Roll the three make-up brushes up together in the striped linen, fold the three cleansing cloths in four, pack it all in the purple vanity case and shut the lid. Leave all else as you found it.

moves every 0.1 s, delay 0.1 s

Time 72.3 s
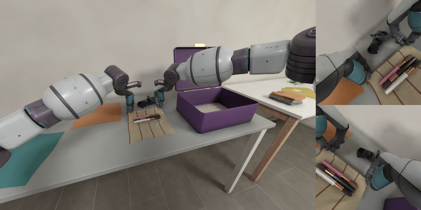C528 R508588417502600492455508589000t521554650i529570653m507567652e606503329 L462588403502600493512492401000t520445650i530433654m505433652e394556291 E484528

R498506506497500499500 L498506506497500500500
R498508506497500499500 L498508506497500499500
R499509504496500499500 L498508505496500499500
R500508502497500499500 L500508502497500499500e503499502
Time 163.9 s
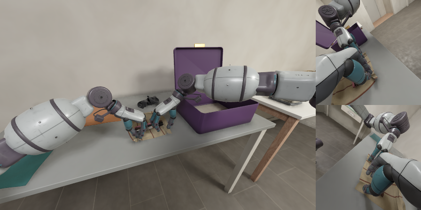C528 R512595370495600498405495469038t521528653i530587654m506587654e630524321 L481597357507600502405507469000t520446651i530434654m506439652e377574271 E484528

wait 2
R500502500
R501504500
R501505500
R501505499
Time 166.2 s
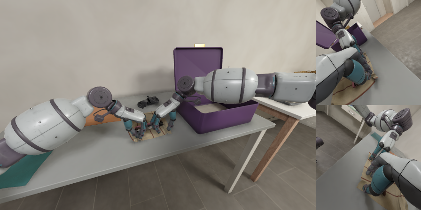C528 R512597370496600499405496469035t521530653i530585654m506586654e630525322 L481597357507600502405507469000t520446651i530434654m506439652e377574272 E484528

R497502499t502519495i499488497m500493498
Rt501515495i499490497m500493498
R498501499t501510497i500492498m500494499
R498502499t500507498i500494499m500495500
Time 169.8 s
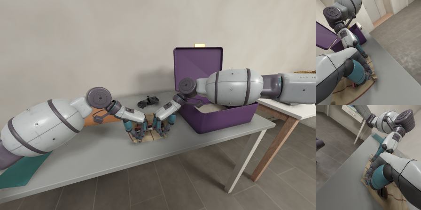C528 R512598364495600498405495469000t523553651i530570654m506566652e632524320 L481597354507600502405507469000t520446651i530434654m506439652e377574271 E484528

hold
R500499500
R500498499
R501497498
R501497498
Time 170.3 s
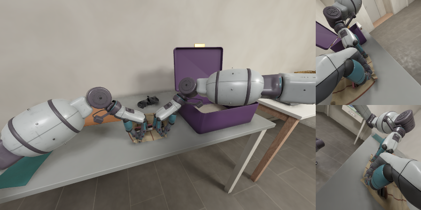C528 R512597363495600498405495469000t523553651i531570654m506565652e633524320 L481597354507600502405507469000t520446651i530434654m506439652e377574271 E484528

hold
hold
hold
B496500500
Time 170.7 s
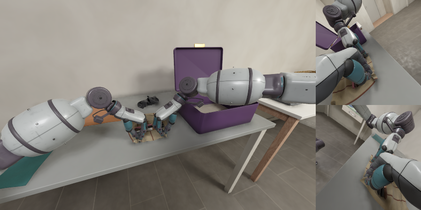C528 R513597363495600498405495469000t523553651i531570654m506565652e633524319 L481597354507600502405507469000t520446651i530434654m506439652e377574271 E484528

B483500500
B467500500
B454500500
B449500500
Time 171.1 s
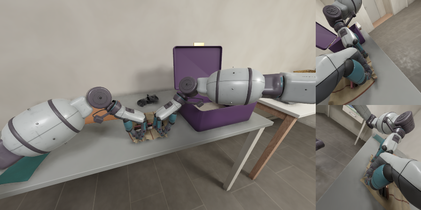C528 R513597362495600497405495469000t523553651i531570654m506565652e634524318 L481597354507600501405507469000t520446651i530434654m506439652e377574269 E484528

R501498498 B453500500
L500502501 B466500500
B484500500
hold
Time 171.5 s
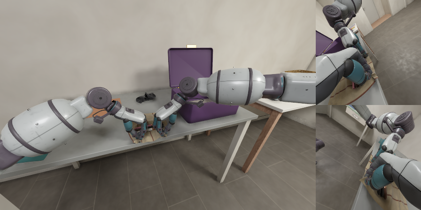C527 R513596363495600499405495469000t523553651i531570654m506565652e633524320 L481596355507600502405507469000t520446651i530434654m506439652e376574272 E484528

hold
hold
hold
hold
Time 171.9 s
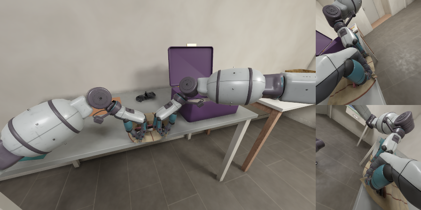C528 R513597363495600498405495469000t523553651i531570654m506565652e633524318 L481597354507600501405507469000t520446651i530434654m506439652e377574270 E484528

hold
hold
hold
hold
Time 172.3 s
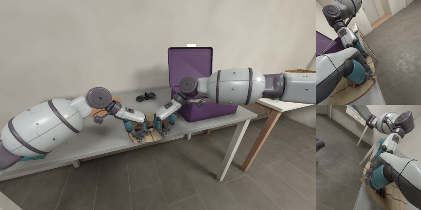C528 R513597363495600498405495469000t523553651i531570654m506565652e633524319 L481597354507600502405507469000t520446651i530434654m506439652e377574271 E484528

hold
R500501500 L500501500
R500503501 L500502500
R499503501 L500503500
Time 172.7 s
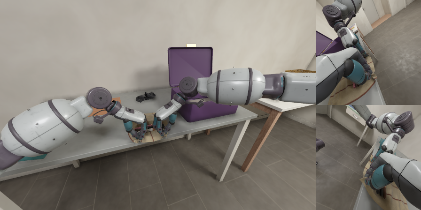C528 R513597363495600498405495469000t523553651i531570654m506565652e633524319 L481597354507600502405507469000t520446651i530434654m506439652e377574271 E484528

R499503501 L500503500
R500502501 L500503500
R500502502
L500502500
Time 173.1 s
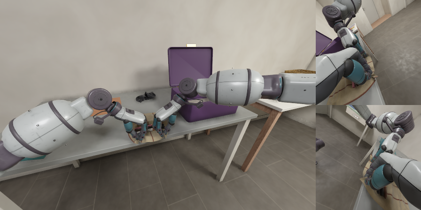C528 R513598363495600498405495469000t523553651i531570654m506565652e633524320 L481598354507600502405507469000t520446651i530434654m506439652e377575270 E484528

R500502501
R502501501t501514494i499487495m500498499 L499500500t504487495i499512495m501500500
R504500502t499504499i499493498m500502501 L498498500t502496499i500505498m500497501
R505499502t499491502i499503500m500508502 L497498500t502508502i500496500m500491502
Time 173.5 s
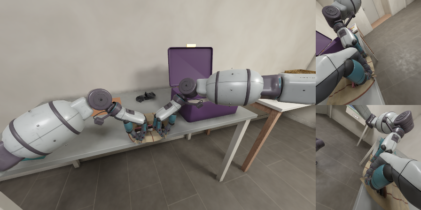C528 R513598364495600498405495469000t523553651i531570654m506565652e633525320 L481598354507600502405507469000t520446651i530434654m506438652e377575270 E484528

R504498502t499493502i499500500m500505502 Lt502507502i500497500m500494502
R503498501t499489502i500505500m500507501 L499499499t501511502i500493501m500493502
Rt499494501i500501500m500501500 L499499499t500505501i500497501m500498501
R502499500t500495500i500504500m500504500 Lt500505500i500495500m500495500
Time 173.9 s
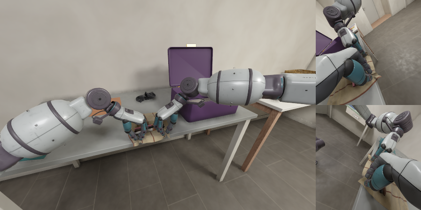C528 R515597365495600498405495469006t522545653i530571654m506572655e634524319 L480598354507600502405507469002t522453653i530430654m506431654e376575270 E484528

Rt500500499i500501500m499500500 L499500500t500501500i500499500m500499500
R502500501t500497500i500504500m500504500 L499500500t500503500i500497500m500496500
R502500501t500499500i500501500m500501500 L499500500t500501500i500499500m500499500
R503500501t500496500i500504500m500504500 L499500500t500504500i500496500m500495500
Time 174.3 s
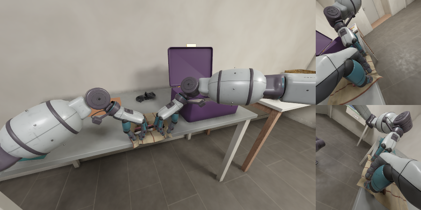C528 R515597365495600498405495469013t521541653i530575654m506575654e634524319 L480597354507600502405507469010t521457653i530427655m506427654e376574270 E484528

Rt500499500i500501500m500501500 L499500499t500501500i500499500m500499500
R502500501t500496500i500504500m500504500 L499500499t500504500i500496500m500496500
R502500501t500499500i500501500m500501500 L499500500t500501500i500499500m500499500
R502500501t500496500i500504500m500504500 L499500500t500504500i500496500m500496500
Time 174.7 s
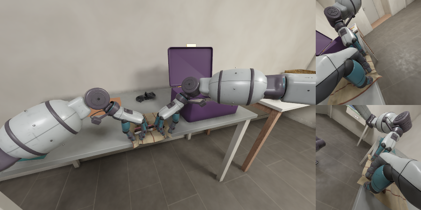C528 R516597365495600498405495469019t521538653i530578654m506578654e635525318 L480597354507600502405507469016t521460653i530424655m506424654e376575269 E484528

R502500500t500493500i500506500m500506500 L499500500t500507500i500494500m500494500
R502500500t500491500i500509500m500509500 Lt500510500i500491500m500491500
Lt500508500i500492500m500492500
hold
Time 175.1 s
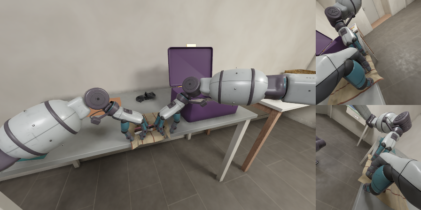C528 R517597365495600498405495469033t521531653i530584654m506585654e635525318 L479597354507600502405507469030t521467653i530417655m506417654e376575269 E484528

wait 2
Lt501502500
R500499500
R500491500 L500491499
R501480499t501499500m500501500 L499480498t500502500i500499500m500499500
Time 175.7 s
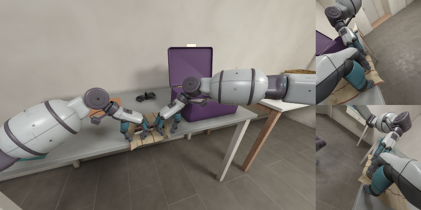C528 R517597365495600498405495469040t521528653i530588654m506588654e635525318 L479597354507600502405507469040t521472653i530412655m506412654e376574269 E484528

R503478497501504502500t501496500i500504500m500504500 L498478496502497498500t500505500i500495500m500495500
R505484495502508505500t500492500i500508500m500507500 L496484494505492497500t500507500i500492500m500492500
R506490495503511508500t500491500i500509500m500509500 L495490493506488496500t500508500i500491500m500491500
R506492494503512509500t500493500 L494493492507487495500
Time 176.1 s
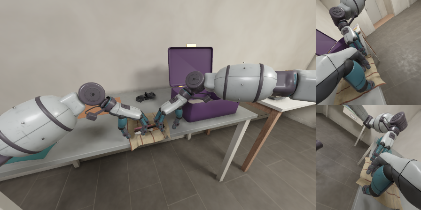C528 R518590364492600500404492474047t521525653i530592654m506592655e639523314 L478590352509599505407510465049t521477653i530407655m506407654e373572267 E484528

R506495493503513510500 L494495491508487494500
R506496493503513510500 L494496490508487494500
R506497493503513509500 L494497490508487494500e484505473
R506497492503513509500 L494498490508487494500
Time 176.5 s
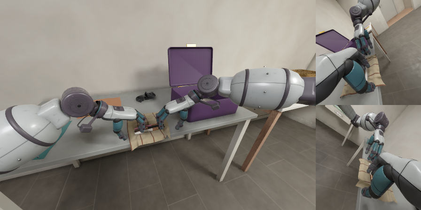C528 R520587362479598507402480492060t521518653i530598654m506598655e650526304 L476587349514597518417522449060t521482653i530402655m506401654e366575256 E484528

R505498492504514510500 L495498490508487494500
R505499492504514510500 L496499490508487494500
R504500492504513509500 L497500491508486495500
R504500493503513509500 L497501491507486495500
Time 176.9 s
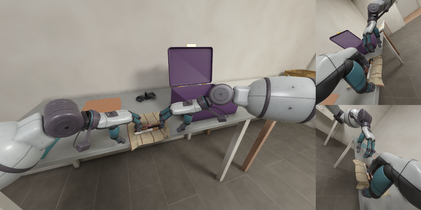C528 R522586359469593517406467511060t521518653i530598654m506599655e660529293 L474586346517593533430535437060t521482653i530402655m506401654e361579245 E484528

R502500494503512509500 L499500492507488495500
R502501494503511508500 L501501493507490496500
R501501495503509507500 L501502495506490496500
R500502496502508506500 L501503495505491497500
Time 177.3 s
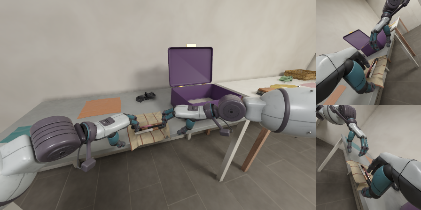C528 R522586357461588528414455525060t521518653i530598654m506599655e665532285 L474586343517588545445546430060t521482653i530402655m506401654e361587238 E484528

R500503496502508505500 L502503496505492497500e506517494
R501503496502508505500 L503502496505492497500
R501503497502508506500 L503503495505492497500
R501503497502508506500 L502504495505492497500
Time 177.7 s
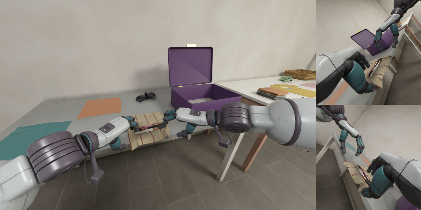C528 R522586356458584535422447533060t521518653i530598654m506599655e668536281 L474586341515583553457554428060t521482653i530402655m506401654e364595235 E484528

R500503496502508506500 L502505496505491497500
R500504497503510506500 L503505496505490496500
R500505496503511507500 L504507495506490496500
R499506496503512508500 L505508494507489496500
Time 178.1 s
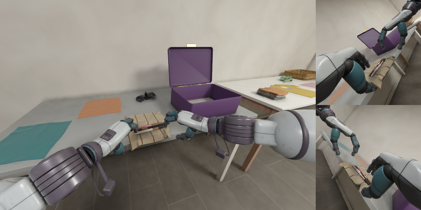C528 R523588355456579543432440541060t521518653i530598654m506599655e669542279 L475588340512579561470561427060t521482653i530402655m506401654e369606232 E484528

R499507495503512509500 L505510494508487496500
R498508496504513509500e495506509 L505511495508486495500e533540488
R498509497504513509500e492503515 L505512496508486495500
R497510497504513509500e487504521 L505512498508486495500
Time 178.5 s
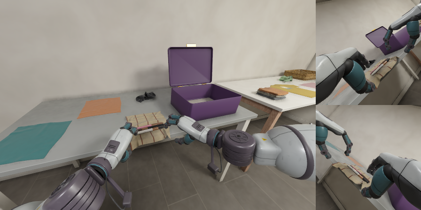C528 R522590353455572554448430550060t521518653i530598654m506599655e669545280 L477591338505571570487570430060t521482653i530402655m506401654e380622228 E484528

R497513498504514509500e485508526 L505514499508486495500
R497514499503514509500e481509530 L504516501507486495500
R496516502503512508500e478509532 L504517503507488495500
R496516503503510506500e476506532 L503516504506490496500
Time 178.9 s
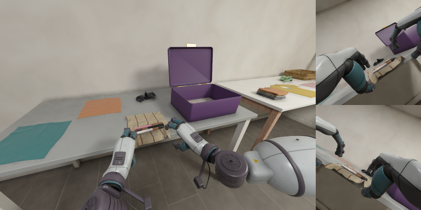C528 R521594353458562566469422554060t521518653i530598654m506599655e663548289 L478596338496563578506578437060t521482653i530402655m506401654e396637222 E484528

R496515503502508504500e479506527 L502515504505492498500
R497511503501506503500e484505520 L502511503503494499500
L501505502502497499500
hold
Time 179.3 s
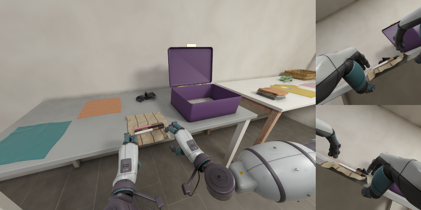C528 R520600354461557572482418554060t521518653i530598654m506599655e655551300 L479602339489557581517582445060t521482653i530402655m506401654e407644217 E484528

hold
hold
R500501501 L500500501
R499501503 L500500503
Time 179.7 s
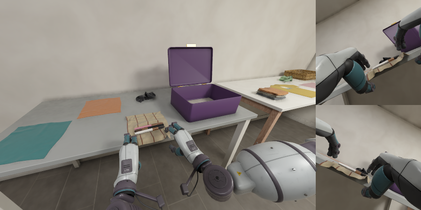C528 R520600354461557573482418554060t521518653i530598654m506599655e654551301 L479602339488557582518582446060t521482653i530402655m506401654e407645216 E484528

R498500505e495495506 L499500505
R498500505500501500500e495493508 L499500506
R498500506e494495507 L498500506
R498500506e497496505 L498500505
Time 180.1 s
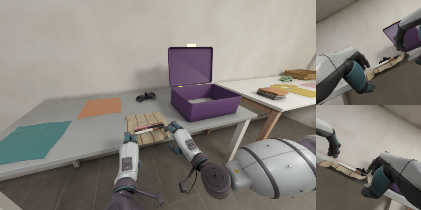C528 R519600356462557573482418555060t521518653i530598654m506599655e653549303 L478602341488557582518582445060t521482653i530402655m506401654e408644218 E484528

R498500506e498497504 L498500505
R498501505e496496505 L499500506
R498501505e496496505 L499500506
R498500505e496495505 L499500505
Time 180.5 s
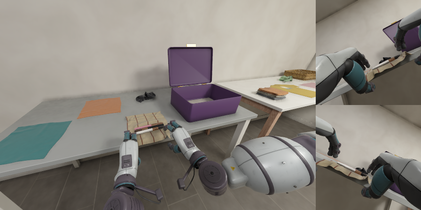C528 R519601358462557573482418555060t521518653i530598654m506599655e651548305 L478602344488557581518582445060t521482653i530402655m506401654e407644219 E484528

R498500506e496495505 L498500505
R498500506e496495505 L498499506
R499501506e495495505 L499500506
R498500505e496495505 L499500506
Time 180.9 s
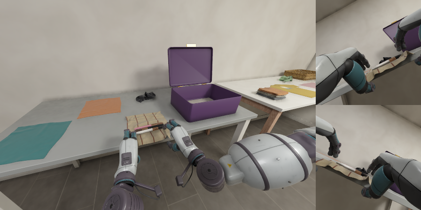C528 R518601361462557573482418555060t521518653i530598654m506599655e649546307 L477602346488557582518582446060t521482653i530402655m506401654e407643220 E484528

R498500505e496494505 L499500505
R498500505e495495505 L498501505
R498500505e496494505 L498500505
R499501504e495494505 L499500505
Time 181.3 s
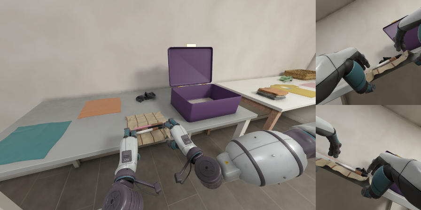C528 R517601363462557573482418555060t521518653i530598654m506599655e647544309 L476602349488557581518582445060t521482653i530402655m506401654e407643222 E484528

R499500503e496495504
Re498498502 L500500501
hold
hold
R500498500t500502500i500498500m500497500 L499498500t500498500i500502500m500502500
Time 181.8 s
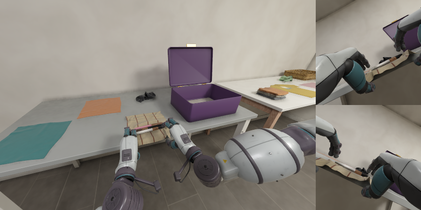C528 R517601364462557573482418555060t521518653i530598654m506599655e645542310 L476602350488557581518582445060t521482653i530402655m506401654e407643223 E484528

R500497500t500506500m500499500 L499496500t500495500m500501500
R501496500t500503500i500499500m500499500 L499495500t501487499i500507499m500504499
R501497499t500505500i500497500m500496500 L500496499t500497500i500502500m500503500
R501497499i500495500m500495500 L501496498t500498500i500504500m500505500
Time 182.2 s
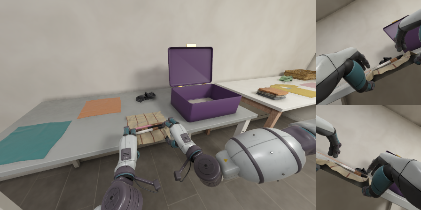C528 R517600364462557573482418555055t521522653i530596654m506597655e646541310 L476600350488557581518582445049t522474653i530406654m506404654e407643223 E484528

R500497498t500504500m500495500 L501497498t499500501i500504501m500504501
R500497498t500504500i500495500m500495500 L500497499t500498500m500505500
R500497498i500496500m500495500 L500496499t500497500i500505500m500505500
R501497499t500503500i500496500m500495500 L500496498t500496500i500505500m500505500
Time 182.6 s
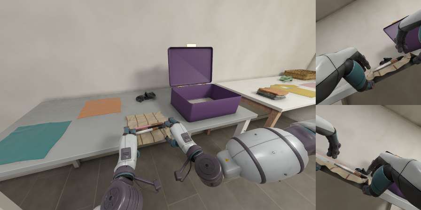C528 R517598363462557573482418555044t522526653i530590654m506590655e646541309 L476599349488557582518582445043t522473653i530410655m506410655e407643224 E484528

R501498498t500504500i500496500m500495500 L501497498t500495499i500505499m500501499
R501498498t500504500i500496500m500496500 L501497498t501487498i500509498m500504499
R500497499t500504500i500496500m500496500 L501496499t499500500i500503500m500503500
R500496499t500501500i500499500m500499500 L500495499t499499501m500504501
